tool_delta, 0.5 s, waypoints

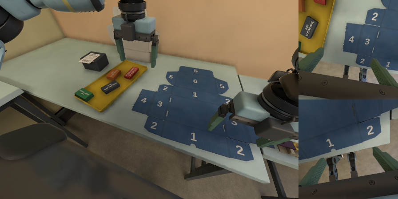R 230 267 110, 0 100 0, 93 0 -37, 110. L -42 184 344, 0 100 0, 93 0 -37, 110. Base. Head 22 49. Camera 394, 0 76 65, 100 0 0

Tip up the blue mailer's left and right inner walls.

R537544495502500498463 L500499532499500498463 B500500500 E499500
